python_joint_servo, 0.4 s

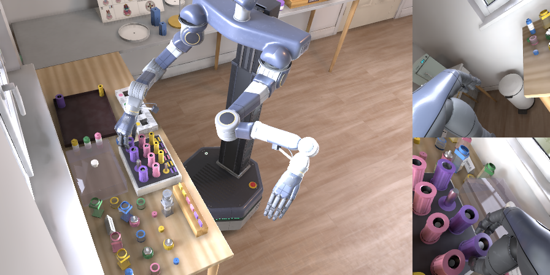R joints 51 37 -70 98 27 -73 16, 525 -173 108, -1 1 -100, 98 22 -1, 38, tips 15 21 124, 25 73 125, 6 74 125, -10 43 56, -22 42 51. L joints 6 78 84 96 -29 -98 -88, 455 511 242, 20 2 -98, -97 -10 -20, 96, tips 15 12 123, 21 -106 124, 4 -106 125, -13 -107 122, -28 -104 102. Torso joints 589. Base. Camera 1263 762 1442, -55 -39 -74, -64 77 7
right.servo_j([0.887, 0.649, -1.229, 1.717, 0.479, -1.271, 0.281])
right.gripper.move(0.038)
right.move_thumb(0.015, 0.021, 0.124)
right.move_index(0.025, 0.073, 0.125)
right.move_middle(0.006, 0.074, 0.125)
right.move_ring(-0.010, 0.043, 0.056)
right.move_little(-0.022, 0.042, 0.051)
left.servo_j([0.108, 1.353, 1.469, 1.673, -0.505, -1.715, -1.535])
left.gripper.move(0.096)
left.move_thumb(0.015, 0.012, 0.123)
left.move_index(0.021, -0.106, 0.124)
left.move_middle(0.004, -0.106, 0.125)
left.move_ring(-0.013, -0.107, 0.122)
left.move_little(-0.028, -0.104, 0.102)
torso.move(0.589)
base.move(0.000, 0.000, 0.000)

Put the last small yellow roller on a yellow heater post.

right.servo_j([0.863, 0.690, -1.192, 1.747, 0.509, -1.328, 0.299])
right.gripper.move(0.042)
right.move_thumb(0.015, 0.019, 0.124)
right.move_index(0.024, 0.075, 0.125)
right.move_middle(0.006, 0.075, 0.125)
right.move_ring(-0.010, 0.040, 0.063)
right.move_little(-0.022, 0.040, 0.055)
